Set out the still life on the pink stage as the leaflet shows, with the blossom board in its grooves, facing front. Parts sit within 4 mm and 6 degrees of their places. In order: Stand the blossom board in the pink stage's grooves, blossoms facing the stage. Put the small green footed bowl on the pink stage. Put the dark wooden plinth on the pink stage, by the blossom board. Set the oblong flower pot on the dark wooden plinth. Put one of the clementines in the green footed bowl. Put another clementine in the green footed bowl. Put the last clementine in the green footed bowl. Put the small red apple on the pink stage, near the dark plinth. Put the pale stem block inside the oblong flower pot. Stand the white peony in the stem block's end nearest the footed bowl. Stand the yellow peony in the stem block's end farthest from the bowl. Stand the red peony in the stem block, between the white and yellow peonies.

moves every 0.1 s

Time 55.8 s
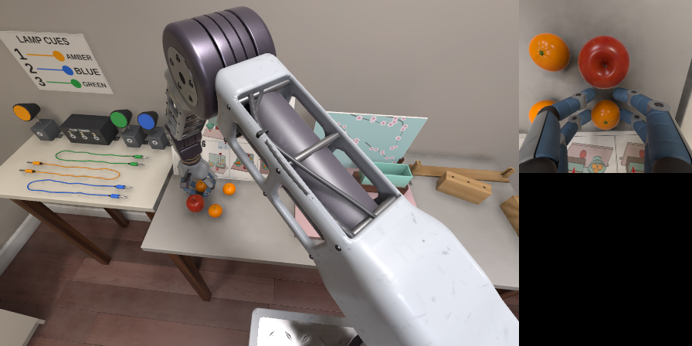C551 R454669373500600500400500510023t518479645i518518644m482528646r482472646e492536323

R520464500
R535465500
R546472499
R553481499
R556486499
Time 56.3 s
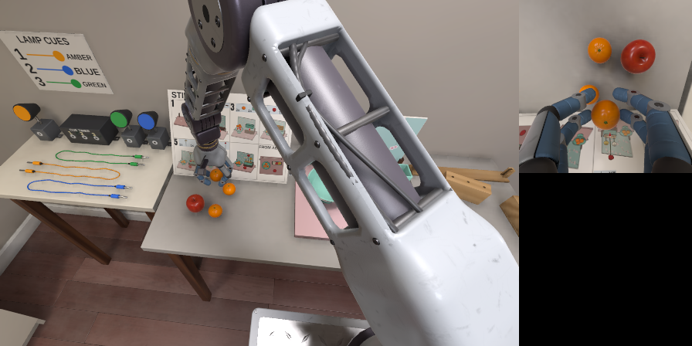C551 R471654373499600500401499510023t518479645i518518644m482528646r482472646e504519321

R557490500
R557491499
R557491499
R557491499
R557492500
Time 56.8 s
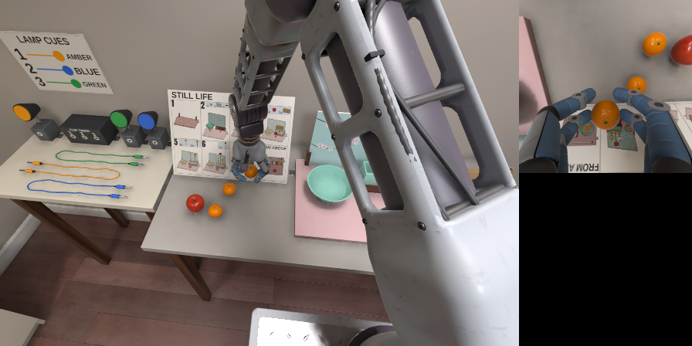C551 R497649373499600500400499510023t518479645i518518644m482528646r482472646e520509322

R557492500
R557491499
R558491499
R557491499
R557492499
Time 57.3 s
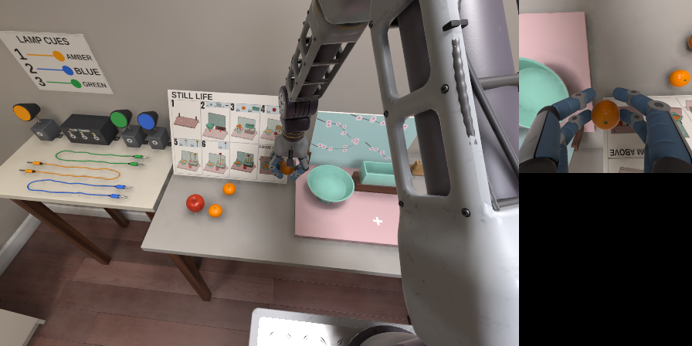C551 R529645372499600500400499510023t518479645i518518644m482528646r482472646e538503322

R557493499
R558494500
R554499499
R547504499
R534510499
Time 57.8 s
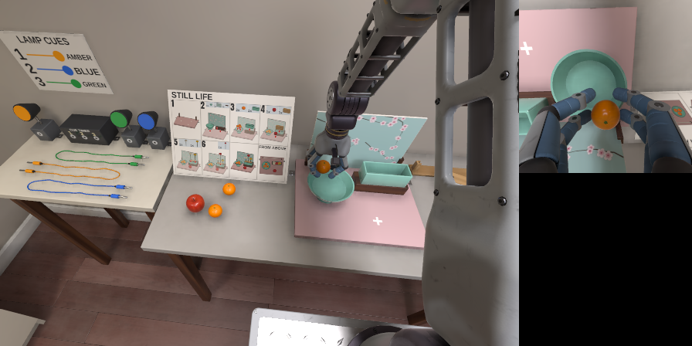C551 R556643371499600500401499510023t518479645i518518644m482528646r482472646e554501322

R520513500
R508512500
R503506500
hold
R500500500
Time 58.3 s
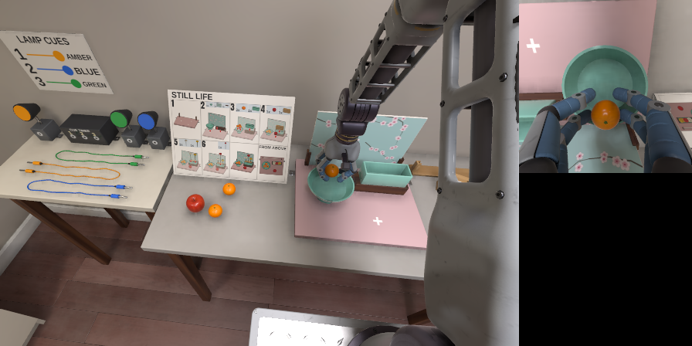C551 R561648371500600500400500510023t518479645i518518644m482528646r482472646e558503324

hold
R500501500
R500507500
R500514501
R500517501500500499500
R500514501
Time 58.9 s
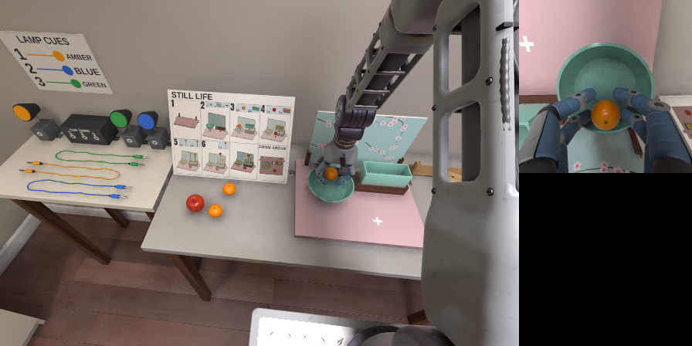C551 R561652372500600500400500510023t518479645i518518644m482528646r482472646e558507327

R500511500
R500508500
R500504500
hold
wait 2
Rt500495501i500505501m500495499r500505499
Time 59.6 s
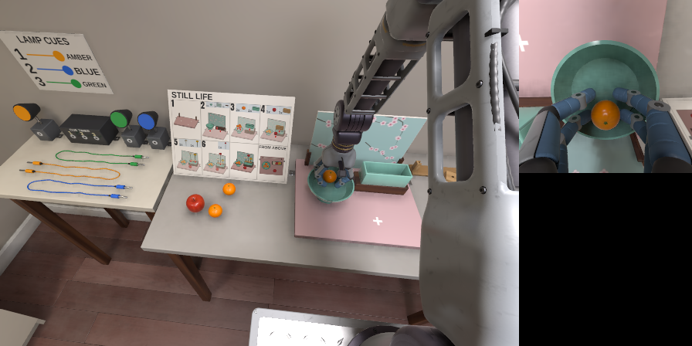C551 R561655372501600500400501510023t518479645i518518644m482528646r482472646e558509328

Rt500488501i500514502m500505500r500496500
Rt500483501i500520502m500511500r500489500
Rt500486501i500517501m500512500r500488500
Rr500491500
Rm500504500r500496500
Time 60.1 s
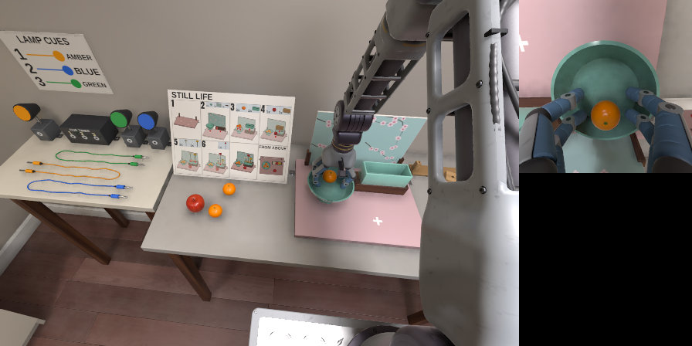C551 R561655372501600500400501510061t518461647i518538646m482539646r482461646e558509329

Rm500501500r500499500
R500498500
R500489500
R499478500
R498469501499501500500
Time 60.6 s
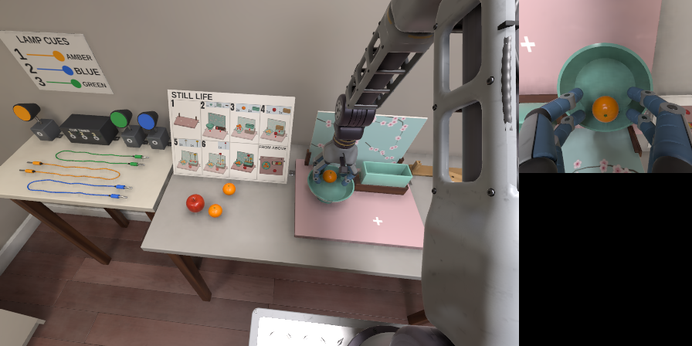C551 R561650372501600500401501510063t518460647i518539646m482540646r482460646e558506326

R492467501498502500500
R475477501495505501500
R456491501492508501500
R444504502490509502500
R442509501490510502500
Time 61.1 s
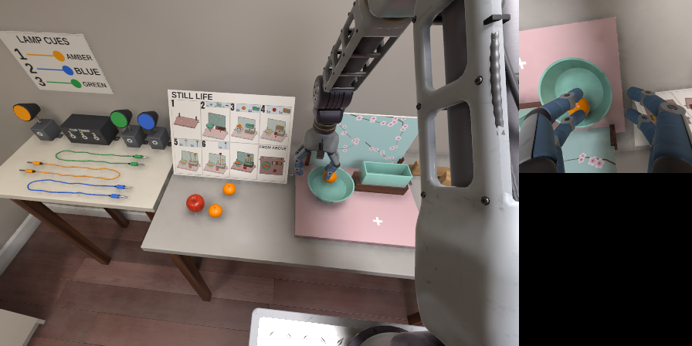C551 R543643372498599489402501521063t518460647i518539646m482540646r482460646e549503324

R442512501490510503500
R443513501491510503500
R443513501491510504500
R443513501491510504500
R443514502491510505500
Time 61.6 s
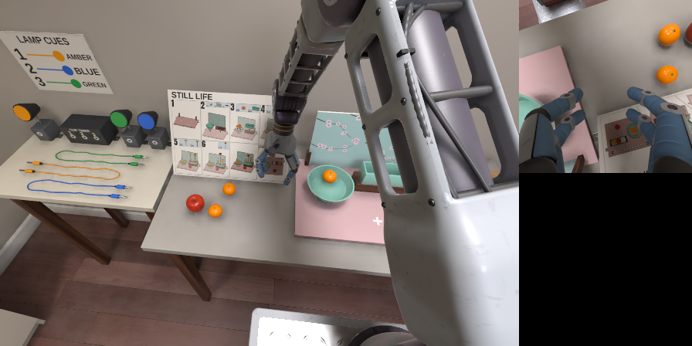C551 R514649372490596474407501538063t518460647i518539646m482540646r482460646e534514330

R443513502491510505500
R444513502491511505500
R444513501491510505500
R446513501492510506500
R449512501493509506500
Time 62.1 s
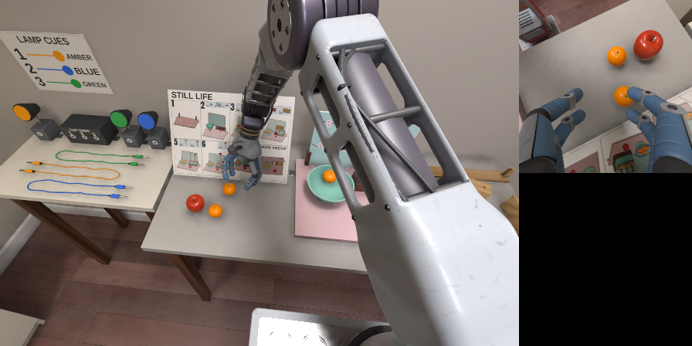C551 R486656373477590462415501553063t518460647i518539646m482540646r482460646e522529335

R460509501494508505500
R472507500496505503500
R487503500498503502500
R495501500
hold
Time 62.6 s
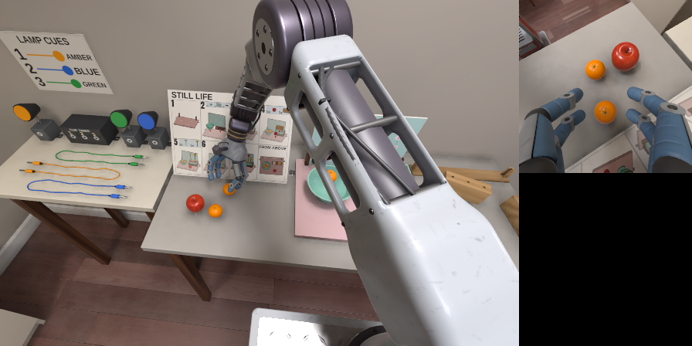C551 R476658373471587459419500559063t518460647i518539646m482540646r482460646e517536337

hold
R501509500
R501517500
R501523500
R500520500500500501500
R500517500
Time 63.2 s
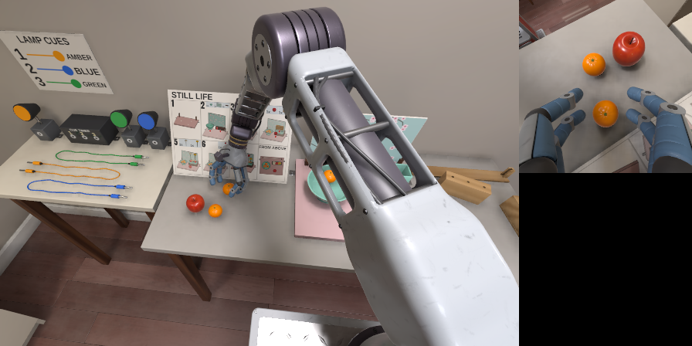C551 R476664373471587459419500559063t518460647i518539646m482540646r482460646e516542339

R501513500
R500508500
R500503500
hold
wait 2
Rt500504500i500497500m500497500r500503500
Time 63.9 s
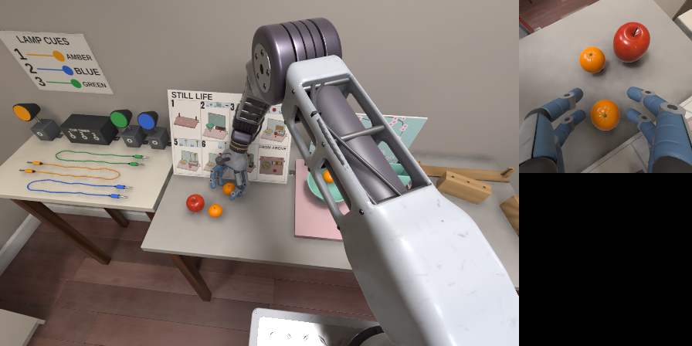C551 R476669373470586459419500559063t518460647i518539646m482540646r482460646e516544339

Rt500507500i500493500m500493500r500507500
Rt500510500i500490500m500490500r500510500
Rt500511500i500488500m500488500r500512500
Rt500502500i500497500m500497500r500503500
Rt500506499i500492499m500492499r500508499
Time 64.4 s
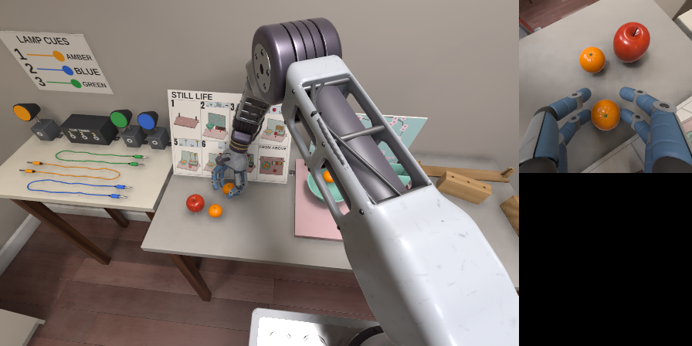C551 R476669373470586459419500559041t518471647i518529646m482530647r482470647e516544339

Rt500507498i500491498m500490498r500510498
hold
Rt500506499i500493499m500489498r500511498
Ri500496499
R500494500t500501500
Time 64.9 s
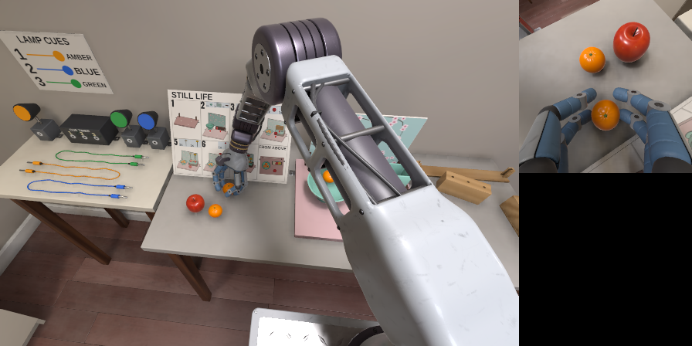C551 R476669373470586459419500559022t518481645i518518644m482527647r482472647e516544339

R500484500t500496501i500506502m500497500r500504500
R508475500500502500500m500496500
R522470498500505500500t500496501m500495500r500505500
R538471497500508500500i500502501r500506500
R549475495500510500500m500493499r500507499
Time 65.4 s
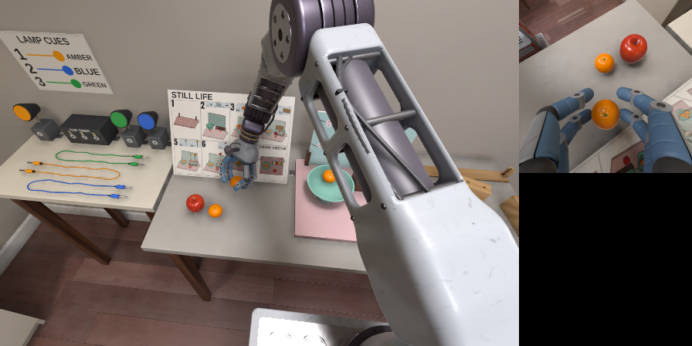C551 R486656372467586462424499565032t518476646i518524647m482528648r482472648e522532337

R555480495500511500500m500492498r500508498
R558482494500511500500r500508498
R558484494500511500500m500491498r500509498
R558485494500511500500m500490498
R558485494499510499500r500510498
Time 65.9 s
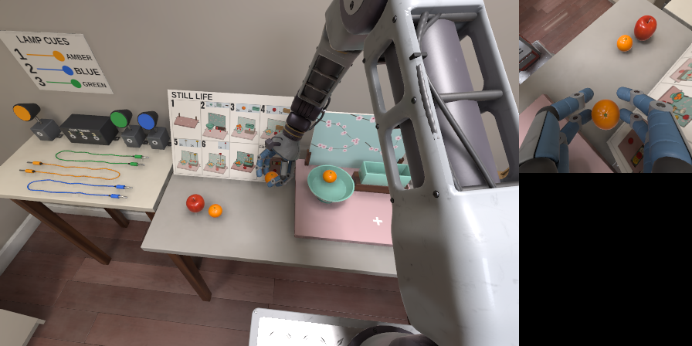C551 R515648369460586470438499579032t518476646i518524647m482528647r482472648e542518334

R558484494499510499500m500489497r500511497
R558485494500510500500m500489497
R558486493500511500500m500488497r500512497
R555491494500510500500m500488497
R549498495499509499500m500487497r500513496
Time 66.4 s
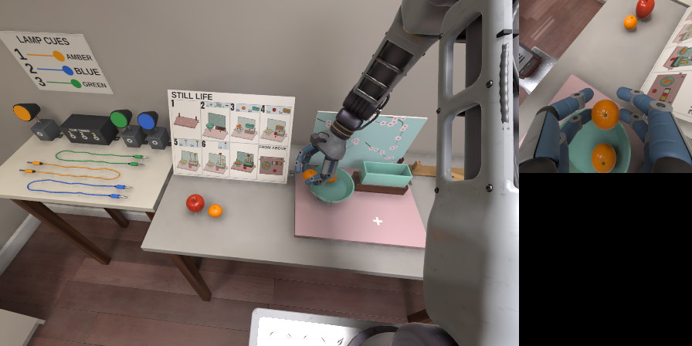C551 R543642366455586477453499588032t518476646i518524647m482527647r482473647e562510329

R537505497500507499500
R522511497500505500500m500486496r500514496
R510511498500503500500r500514496
Rm500485496r500515496
hold
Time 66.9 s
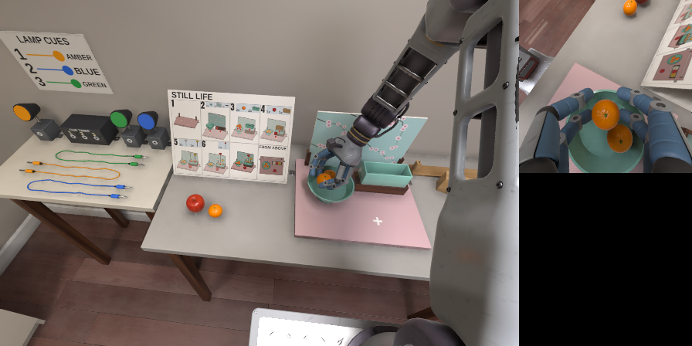C551 R551645365454586480459499591032t518476646i518524647m482527647r482473647e570511329

R500500500m500484496
Rm500484495r500516495
Rt500501501i500498500m500491498r500509498
Rt500501500i500499500m500496499r500504499
Rt500503499i500494498m500492498r500508498
Rt500506498i500490497m500487497r500513497
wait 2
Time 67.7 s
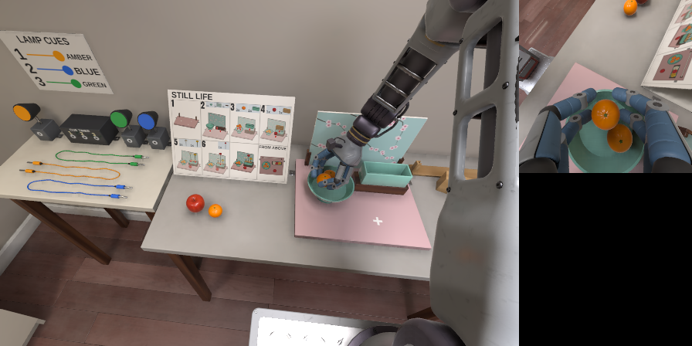C551 R551645365454586480459499591018t518481645i518516644m482527647r482473647e570511329

hold
hold
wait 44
R500507500
R500514500
R501517500
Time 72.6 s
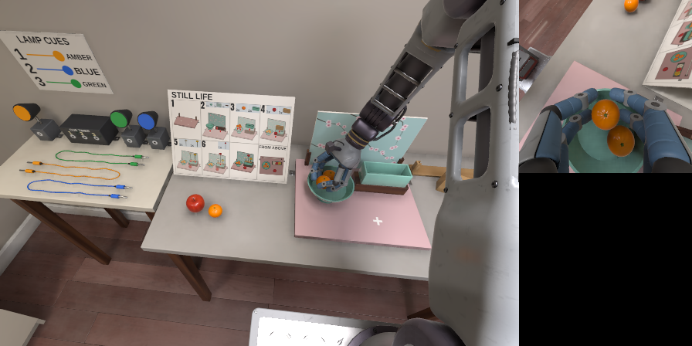C551 R551649365454586480459500591015t518482645i518514644m482527647r482473647e570513330

R501514500
R501511500
R500508500
hold
R500501501
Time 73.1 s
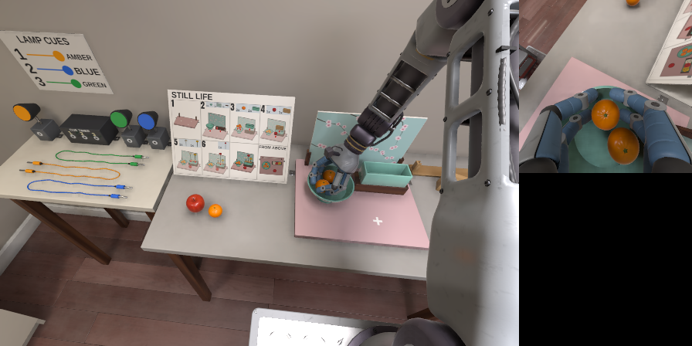C551 R552653365454586480459499591015t518482645i518514644m482527647r482473647e571517332

hold
R500501500
hold
Rt500498500i500502500m500490497r500510497
Rt500490501i500512502m500499499r500501499
Rt500482502i500522503m500509500r500491500
Rt500481502i500523503m500512500r500488500
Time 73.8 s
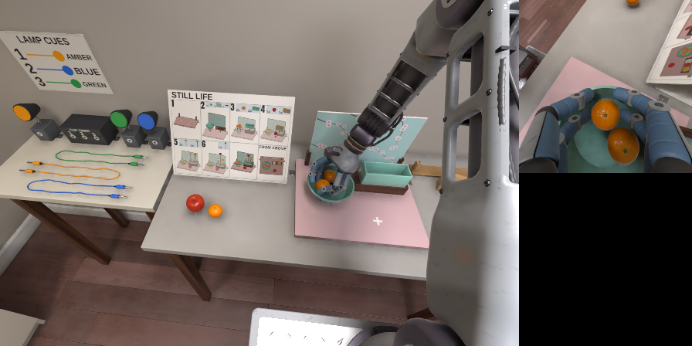C551 R552653365454586480459499591027t518477645i518519645m482528647r482472647e571517332

Ri500516501m500513500r500488500
Rt500494500m500507500r500493500
Rr500498500
hold
R500494500i500501500
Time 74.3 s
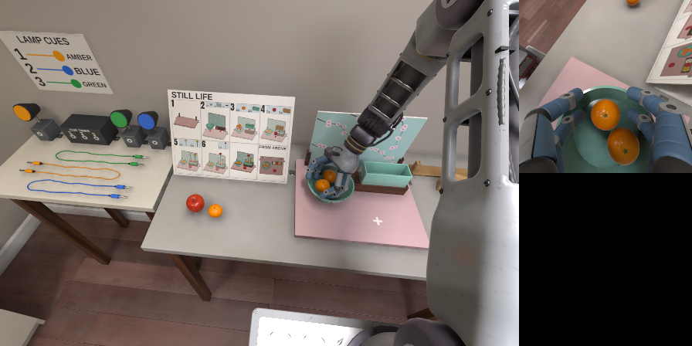C551 R552653365454586480459499591063t518460647i518539647m482540647r482460647e571517332

R500484500
R495475499501501498500
R486472498502502494500
R471479496504502490500
R458491494506503486500
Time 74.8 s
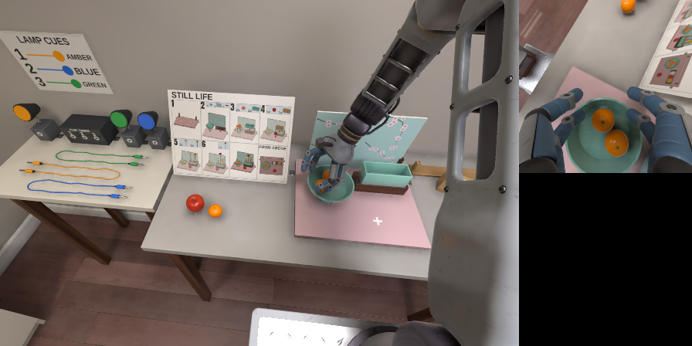C551 R547643364460590483461500592063t518460647i518539647m482540647r482460647e564506326

R449503492506504483500
R447508491507505482500
R448510493507505482500
R450510492506505483500
R451510493505504484500
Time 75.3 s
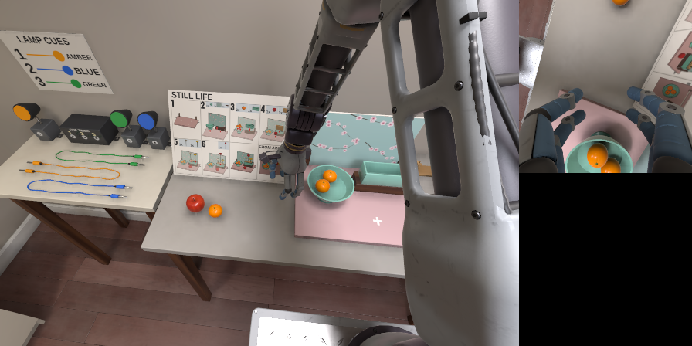C551 R522647361488599496468500595063t518460647i518539647m482540647r482460647e538501320

R453510493505504484500
R453510494505505484500
R452511493505505483500
R450512493505505482500
R448512492505505482500
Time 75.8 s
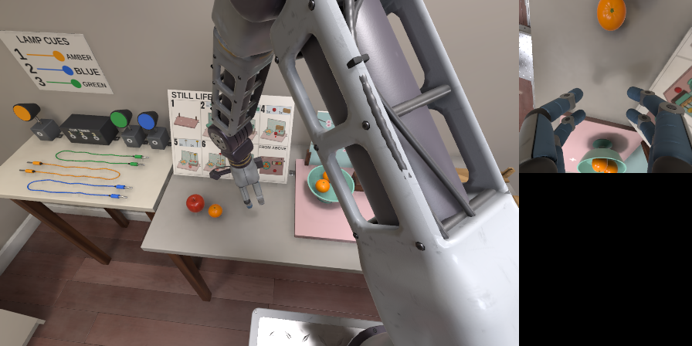C551 R499652358517599504474501597063t518460647i518539647m482540647r482460647e510507316

R448512492505506482500
R449512492504505482500
R451512493503505482500
R461510495503504486500
R472507496502503490500
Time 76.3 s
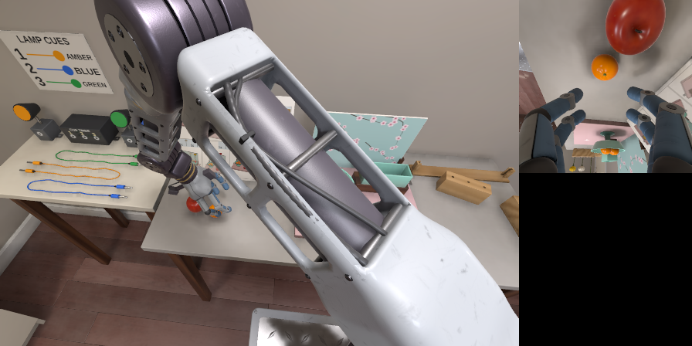C551 R474658354547588508483500599063t518460647i518539647m482540647r482460647e485525310

R486503498
hold
R501500500500500500500
hold
hold
hold
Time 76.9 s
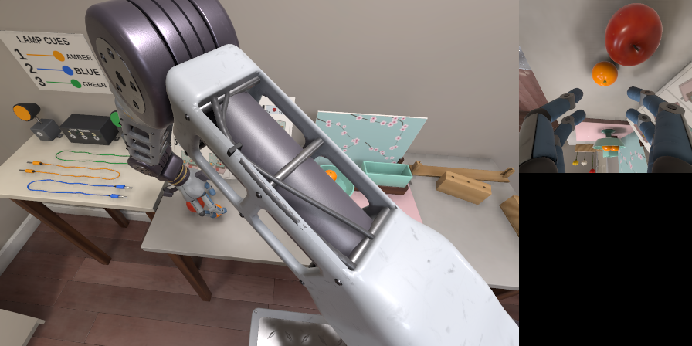C551 R472658354550586508484500599063t518460647i518539647m482540647r482460647e482529310

R500508500
R501517500
R501522500
R501519500
R501516500
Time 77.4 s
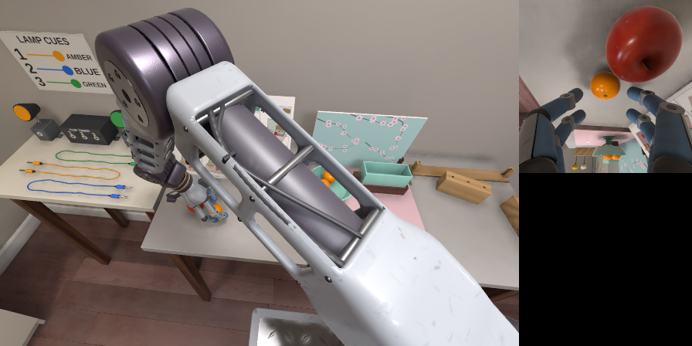C551 R472666354550586507484501599063t518460647i518539647m482540647r482460647e480534311

R501512500
R500507500
R500503500
hold
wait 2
Rt500504500i500496500m500497500r500504500
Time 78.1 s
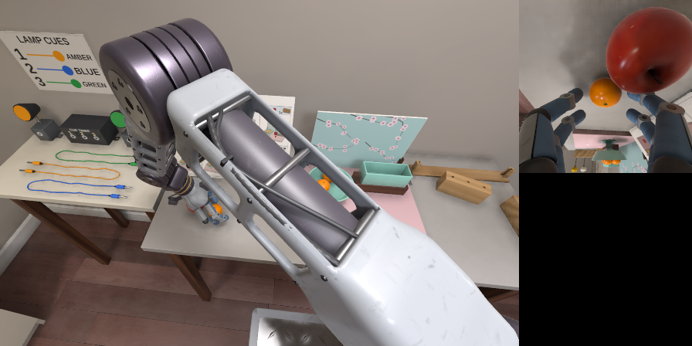C551 R472669354550586508484501599063t518460647i518539647m482540647r482461647e480537312

Rt500507500i500493500m500493500r500507500
Rt500510500i500490500m500490500r500510500
Rt500511500i500489500m500488500r500511500
Rt500502499i500497499m500497499r500503499
Rt500506499i500492498m500492498r500509498
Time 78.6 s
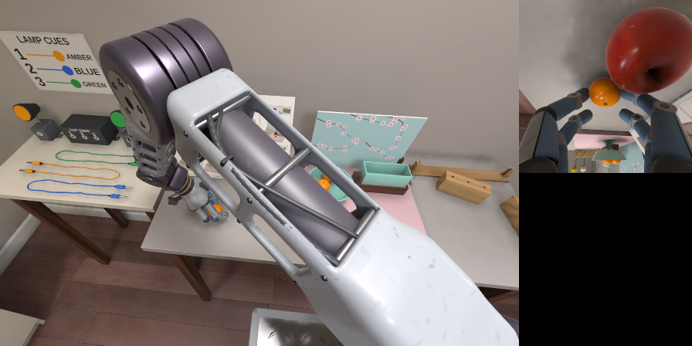C551 R472669354550586508484501599043t518470647i518530647m482529647r482471647e480537312

Rt500508498i500489497m500490497r500510497
hold
R501494500500501500500i500489498m500493499r500507499
R504484501500502500500t500508499i500488498
R515476502500505500500t500508498
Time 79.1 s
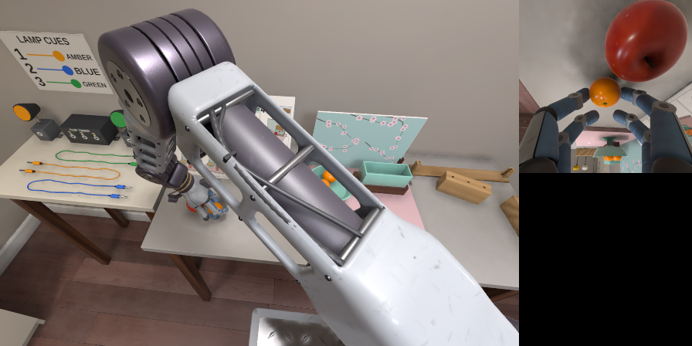C551 R473665354550586507486500599039t518473647i518528646m482518644r482482644e481535312

R532473504500508500500
R546474505500511500500
R554477506500512500500
R556480506500512500500
R557481506500512500500
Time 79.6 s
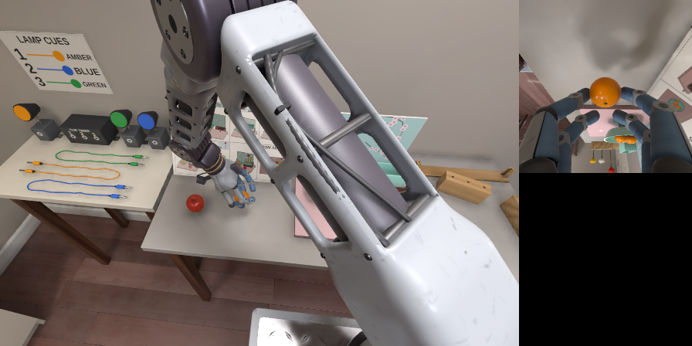C551 R497653356550587497505500600038t518473646i518528647m482518644r482483644e495521316

R556482506500512499500
R557483506499512499500
R557482506499512499500
R557481507500512500500
R556482506500512500500
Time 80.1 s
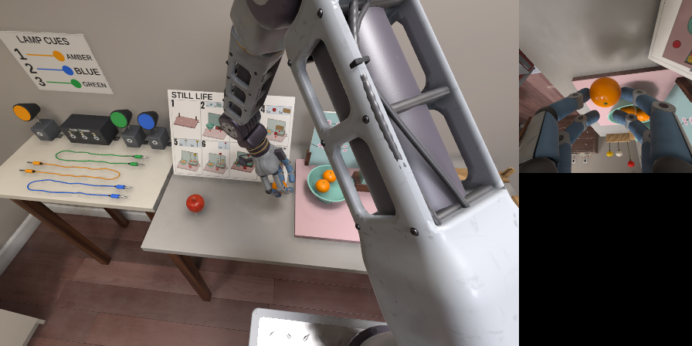C551 R526644359548587487525501597038t518473646i518528647m482518644r482483644e514511321

R557483506500512500500
R557482506500512499500
R557482506500512499500
R557485506500512499500
R558491507500512500500
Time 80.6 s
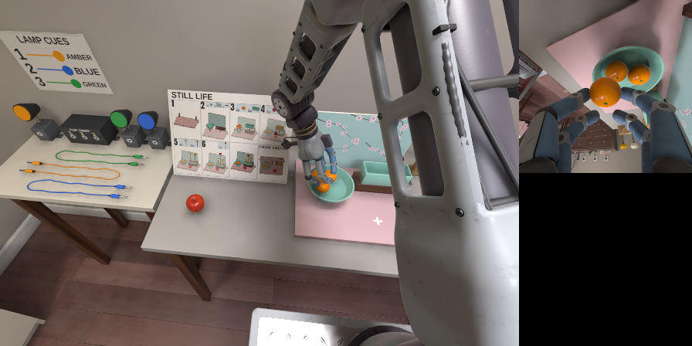C551 R555636361544587477545501589038t518473646i518528647m482518644r482483644e535504323

R552503506500511500500
R541517504500510500500
R526525503500508499500
R513523502500506499500
R504516501
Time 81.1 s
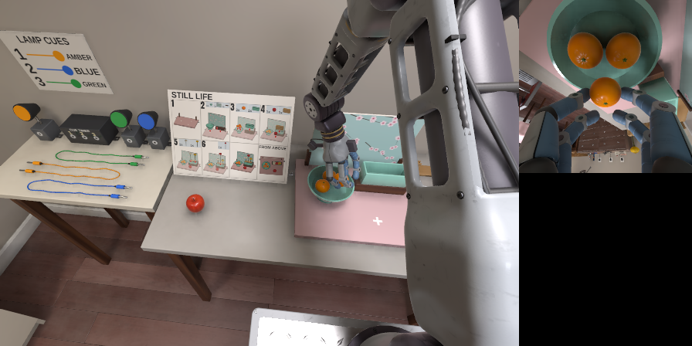C551 R570643363541586470557501582038t518473646i518528647m482518644r482483644e547511330

hold
R500502500
hold
hold
R500507500
R500513499
